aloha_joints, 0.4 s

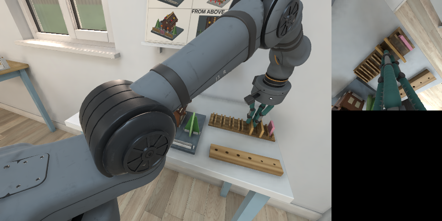R joints 41 -8 58 62 -8 59 -53, 642 -372 863, 21 -1 -98, -1 -100 1, 15. Torso joints 734. Base. Camera 48 -207 1248, 77 29 -56, 36 -93 1
[0.717, -0.131, 1.007, 1.077, -0.135, 1.030, -0.930, 0.11, 0.734, 0.000, 0.000, 0.000]

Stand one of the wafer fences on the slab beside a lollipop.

[0.717, -0.130, 0.968, 1.069, -0.156, 1.088, -0.949, 0.09, 0.734, 0.000, 0.000, 0.000]
